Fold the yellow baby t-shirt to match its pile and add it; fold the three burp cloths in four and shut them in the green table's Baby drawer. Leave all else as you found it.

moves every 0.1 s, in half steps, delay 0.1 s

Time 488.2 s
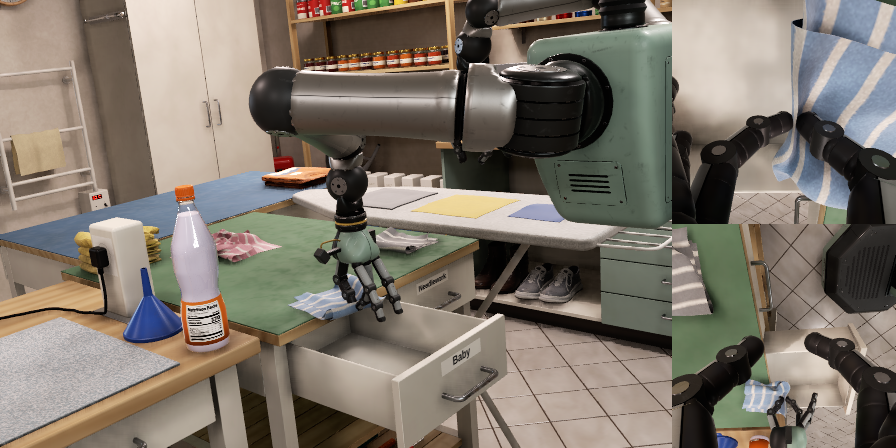C514 R567567641493599493574500433030t500476645i523603629m500523647r477602629e647485650 L499620573499600500431500573001t500518644i523419644m500500645r477420644e482518509

L519534485500496500500
L517536486500496500500
L514538489
L512538493500498500500e500518508
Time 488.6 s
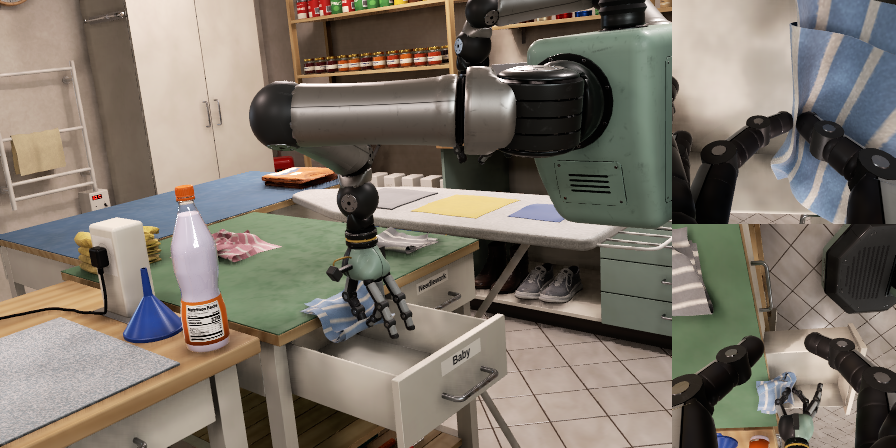C514 R567567642493599493574500433030t500476645i523603629m500523647r477602629e647485650 L503628570499600499428500570001t500518644i523419644m500500645r477420644e481523509

L512538493
L510540493500498500500t500495499
L510540495
L508538494
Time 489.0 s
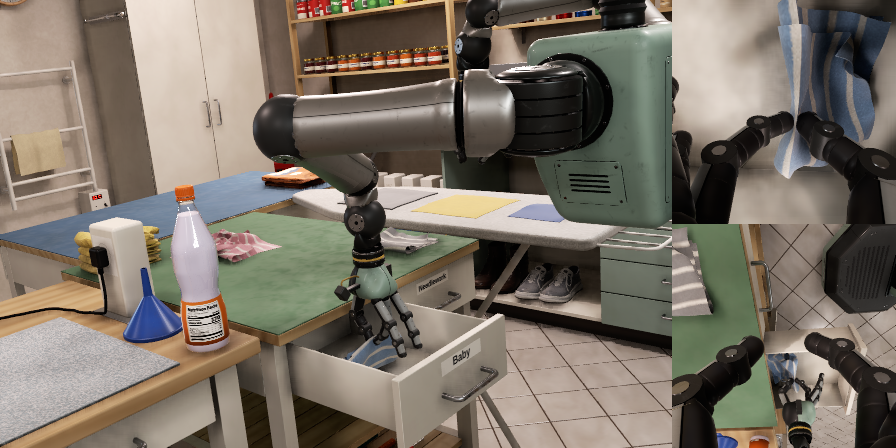C514 R567567642493599493574500433030t500476645i523603629m500523647r477602629e647485650 L505637569500600499427500569000t500518644i523419644m500500645r477420644e481528511

L514538489
L517536486m500507497
L520530483502500501500
L525522480
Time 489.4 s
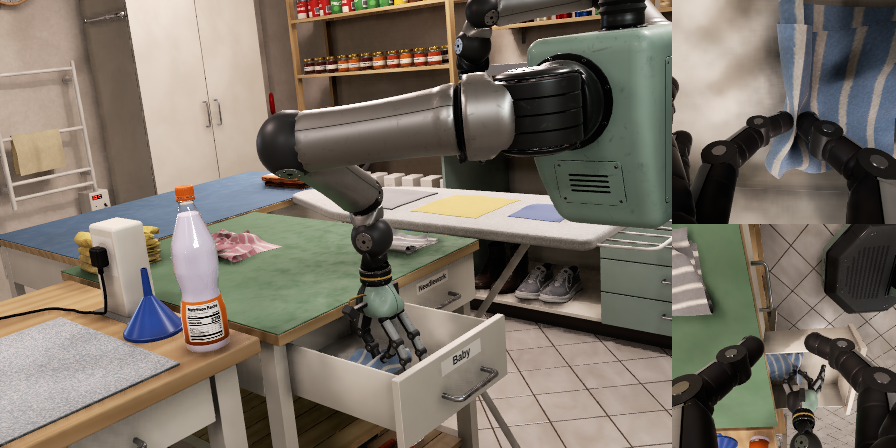C514 R567567642493599493574500433030t500476645i523603629m500523647r477602629e647485650 L508646567499600500427500569000t500518645i523419644m500500646r477420644e482535511

L526514476t500495498
L525510478
L520506481
L515502485
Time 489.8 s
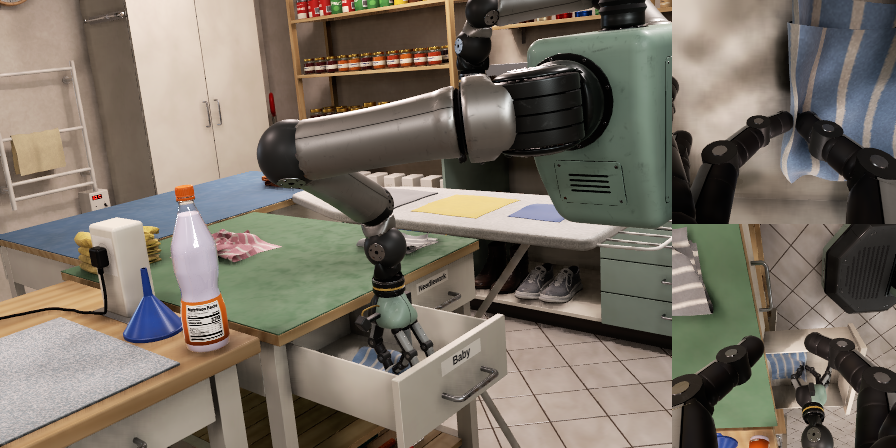C514 R567567641493599493574500433030t500476645i523603629m500523647r477602629e647485650 L513649563499600500427500569000t500518645i523419644m500500646r477420644e482537510

L509500490
hold
L501498498
hold
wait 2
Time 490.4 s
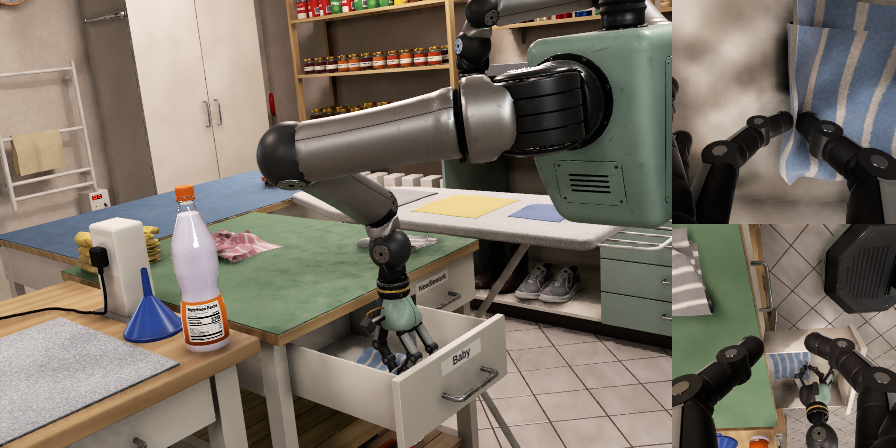C514 R567567642493599493574500433030t500476645i523603629m500523647r477602629e647485650 L514649562499600500427500569000t500518645i523419644m500500646r477420644e482537510

Li500498499m500505497r500498498
Lt500499500i500490494m500495500r500489494
Lt500503500i500483489m500483501r500484490
Lt500505501i500482488m500480501r500483489
Li500487491m500483501r500487490
Li500492494m500491500r500491493
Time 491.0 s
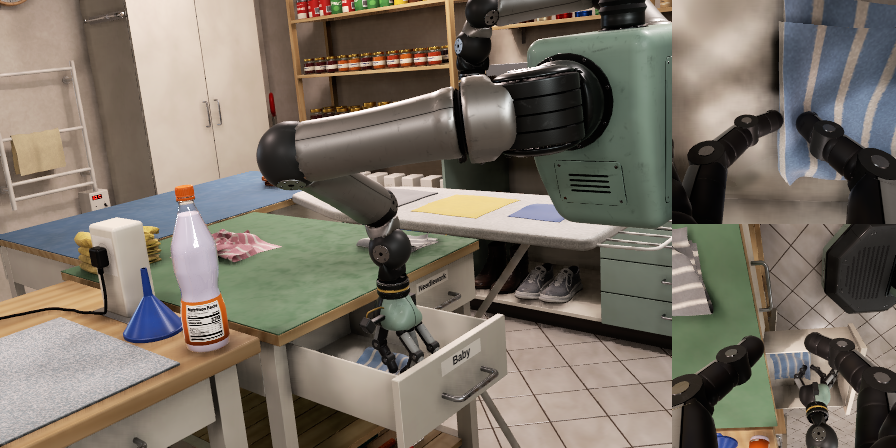C514 R567567642493599493574500433030t500476645i523603629m500523647r477602629e647485650 L514649562499600500427500569014t500519645i523405635m500488646r477406636e482537510

Lt500502500
hold
hold
hold
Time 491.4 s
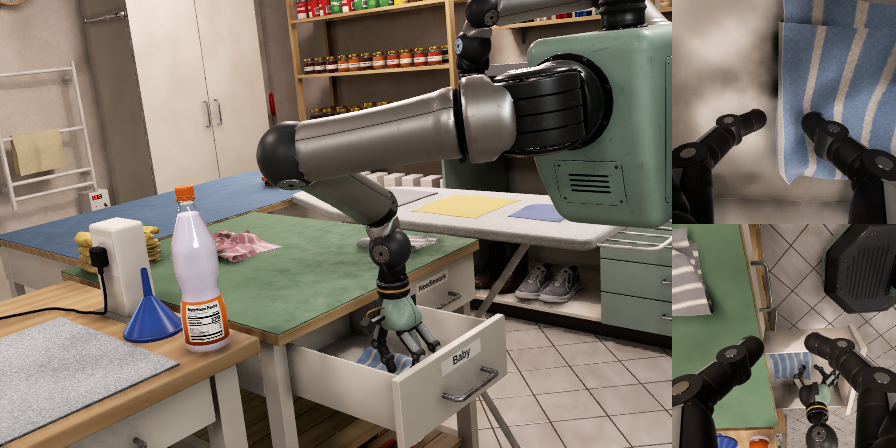C514 R567567642493599493574500433030t500476645i523603629m500523647r477602629e647485650 L514649562499600500427500569026t500523645i523398629m500479646r477397629e482537510

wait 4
R496502501500504500500 L501494498
R488506505500512500500 L501484498
R479512508500520500500 L500472500e498476501
R471518513500526500500 L500464500
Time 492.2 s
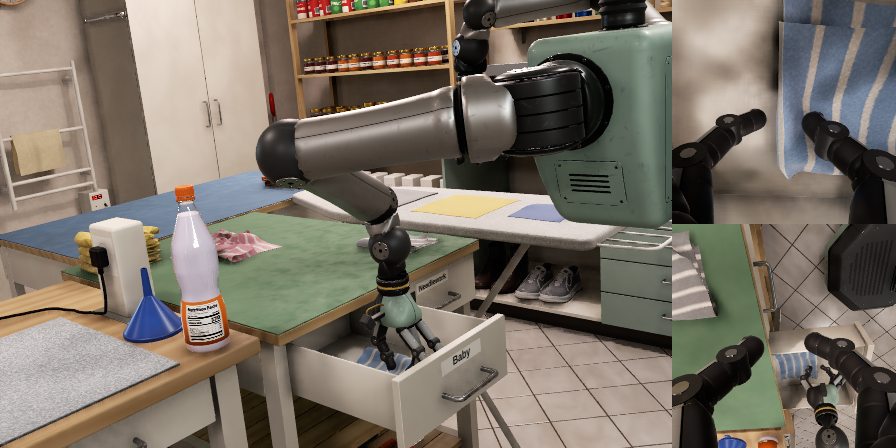C514 R564568643492599493568500427030t500476645i523603629m500523647r477602629e644486650 L514646562499600500427499569026t500523645i523397629m500479646r477397629e481535510

R466522515500530500500 L501458498
R464522517499532502500 L501458498501502498500
R464522517499532502500 L501460498
R466522515500532500500 L501460498501500498500
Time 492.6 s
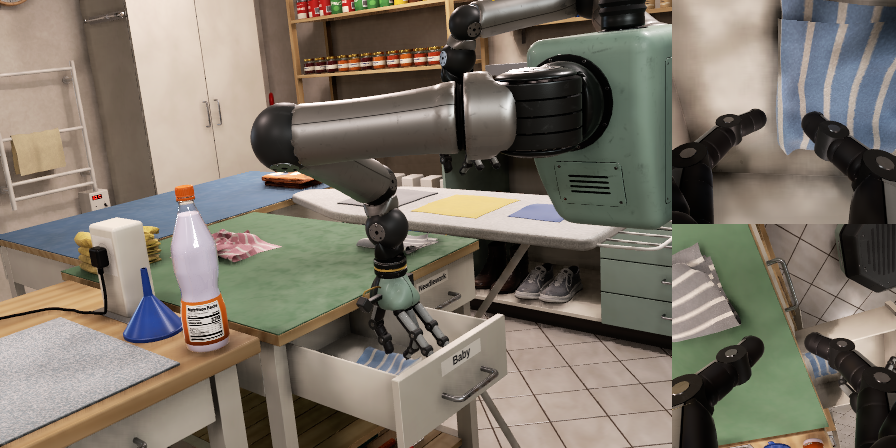C514 R556574647491599494549500413030t500476645i523603629m500523647r477602629e637489651 L514637562500600500428500569026t500523645i523397629m500479646r477397629e481529508

R465522515502532501500 L497458497
R465520515501532502500e463508500 L494460492501500498500
R465520515499532502500 L492460491503500497500
R465520515500532500500 L491460487503500497500
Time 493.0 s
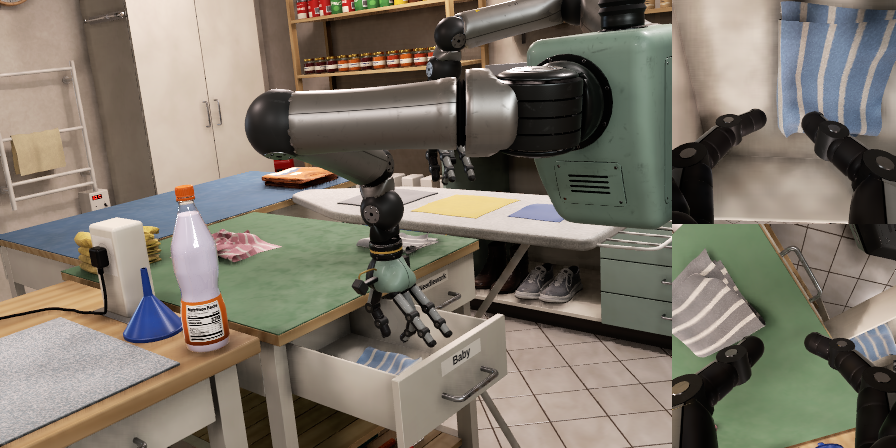C514 R549578650490599497529500404030t500476645i523603629m500523647r477602629e631491651 L513629561501600501428500569026t500523645i523397629m500479646r477397629e480525505

R465520515502532501500 L487460486
R465520515501532502500 L488462484501500498500
R464522517499532502500 L486464483503500497500
R464524517499532502500 L485464481
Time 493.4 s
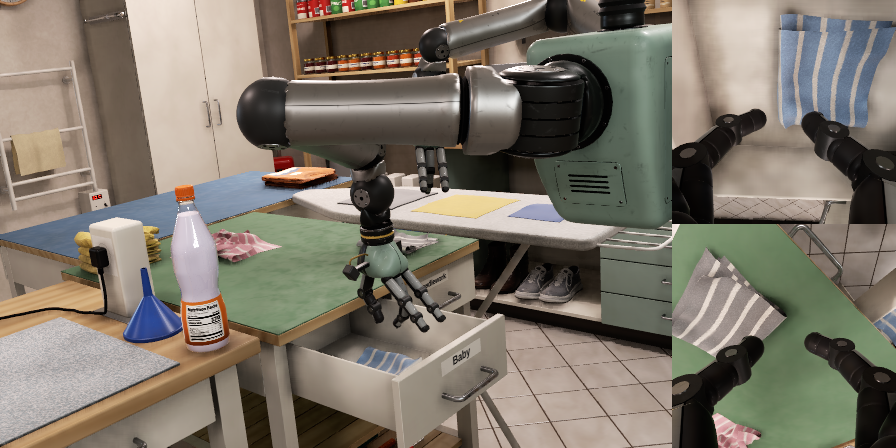C514 R540584655489599500501500400030t500476645i523603629m500523647r477602629e621495651 L510620558504600504428500569026t500523645i523397629m500479646r477397629e479520495

R463524514502532501500 L483466480502500499500
R464524517502532501500 L483470479503500497500
R464526517499532502500 L478472475503500497500
R464530517499530502500 L474474467503500497500e502486444
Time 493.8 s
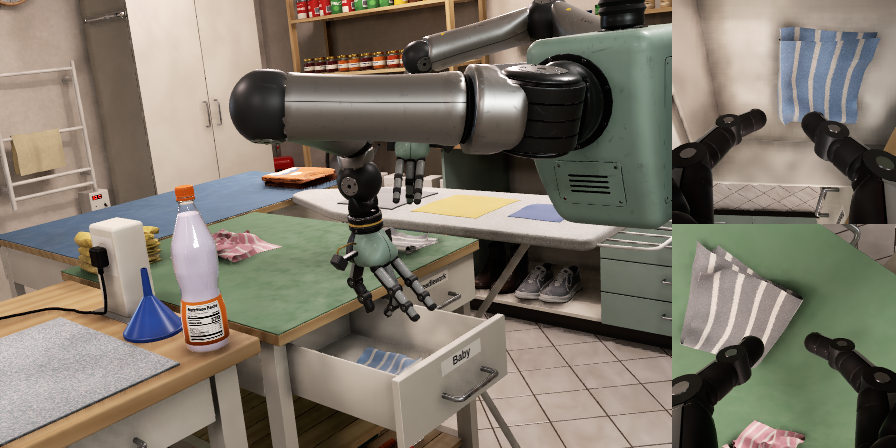C514 R532589658489599502480500402030t500476645i523603629m500523647r477602629e614498650 L506614554505600506428500569026t500523645i523397629m500479646r477397629e478517487

R464534517502530501500 L467474461503500497500
R464534517502532501500 L461476455504500495500
R462534516500532500500 L453478447506500495500
R461538518500530500500 L446478441506500495500
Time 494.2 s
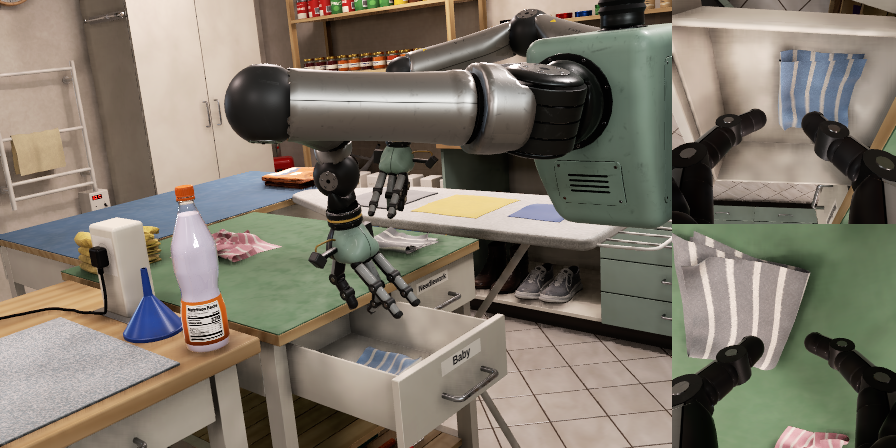C514 R523598663491599505454500411030t500476645i523603629m500523647r477602629e601506646 L497608543509599509428500569026t500523645i523397629m500479646r477397629e480516467

R466538517501528502500 L447480439503500497500
R468536516501528502500 L450482442503500497500
R475528514502524501500 L458486450
R483522510500516500500 L467490461502500499500
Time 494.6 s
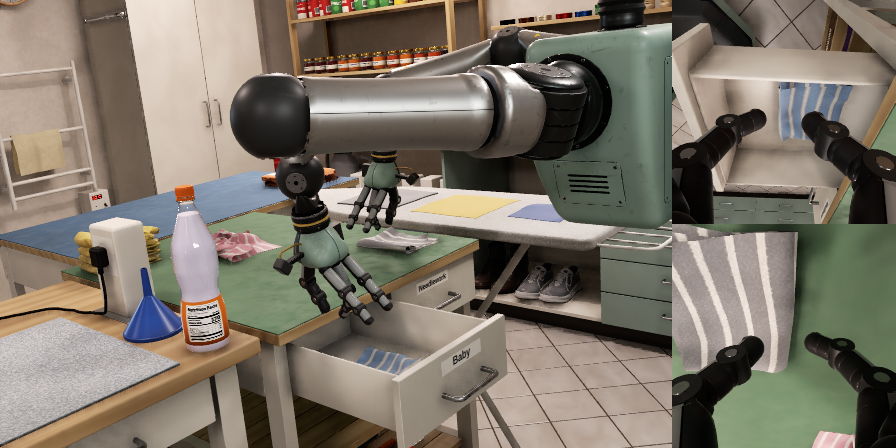C514 R516605666491599507438500421030t500476645i523603629m500523647r477602629e593512643 L487605532512599512428500569026t500523645i523397629m500479646r477397629e484518454

R490512505499510502500 L481494478
L494496492
R503500503
hold
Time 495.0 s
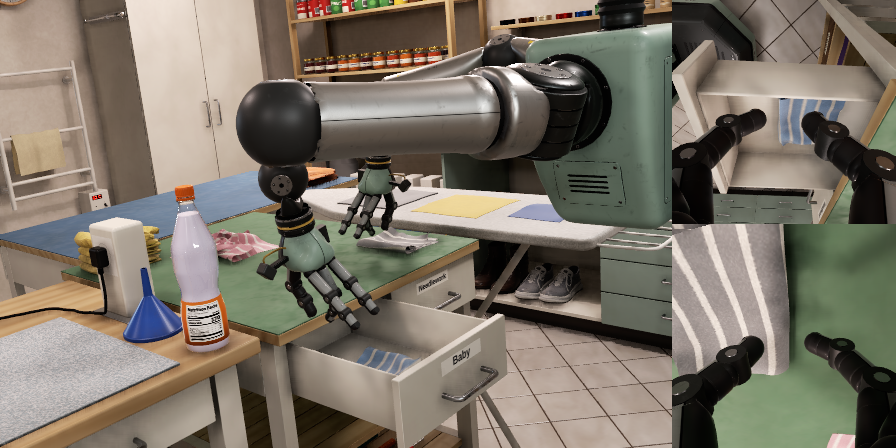C514 R513608667492599507433500425030t500476645i523603629m500523647r477602629e589516640 L483604527512598513428500569026t500523645i523397629m500479646r477397629e487519448

hold
hold
hold
R504498501
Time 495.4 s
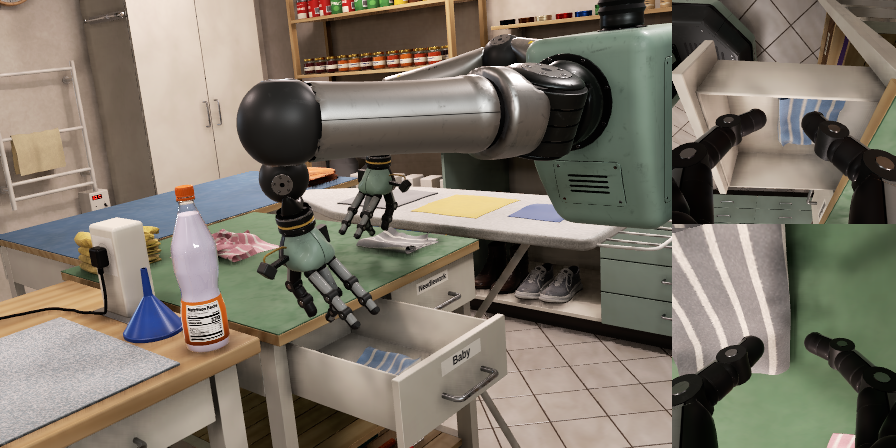C514 R513608667492599507433500425030t500476645i523603629m500523647r477602629e589516640 L483604527512598513428500569026t500523645i523397629m500479646r477397629e487519448

hold
R506498502
hold
hold
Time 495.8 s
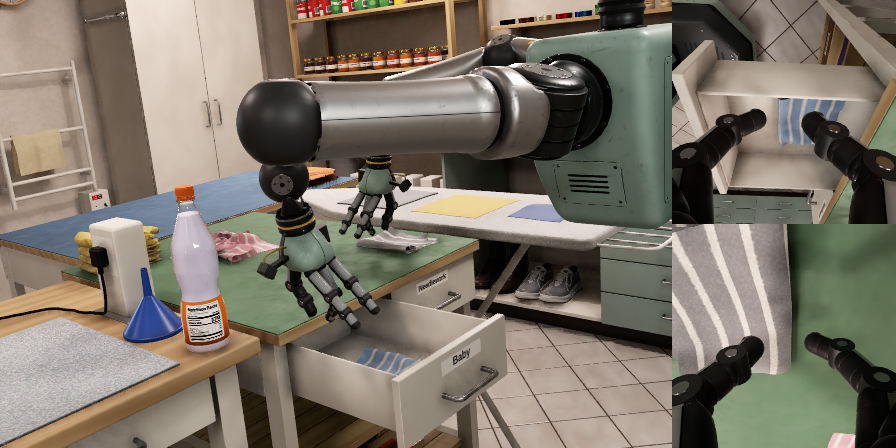C514 R514608667491599507433500425030t500476645i523603629m500523647r477602629e589516640 L483604528512598513428500569026t500523645i523397629m500479646r477397629e487519448

R504504499
R504510499
R506518502
R506522502
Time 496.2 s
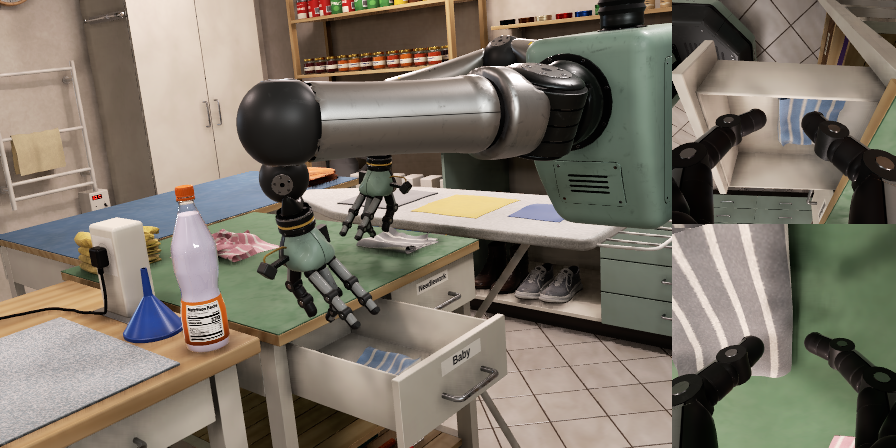C514 R514609667491599507433500425030t500476645i523603629m500523647r477602629e589517640 L483604527512598513428500569026t500523645i523397629m500479646r477397629e487519448

R508524500
R508522500
R506518502502500501500
R506518502
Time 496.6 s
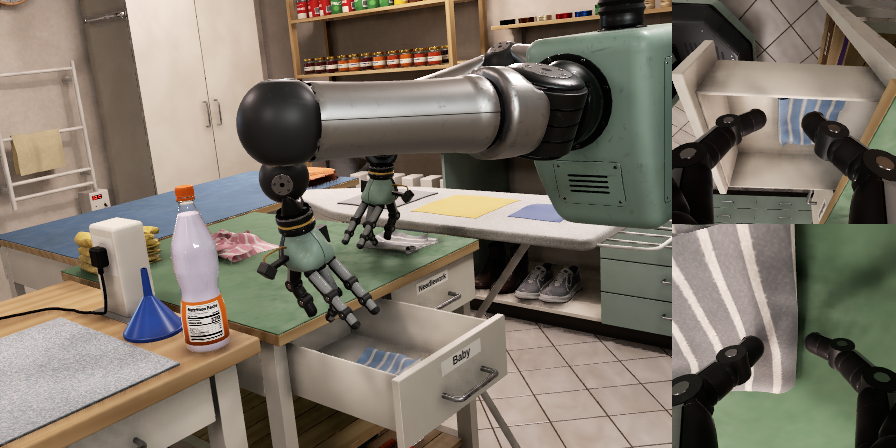C514 R514615668492599508433500425030t500476645i523603629m500523647r477602629e589520641 L483604528512598513428500569026t500523645i523397629m500479646r477397629e487519448

R504514499
R504508499
R504502501
hold
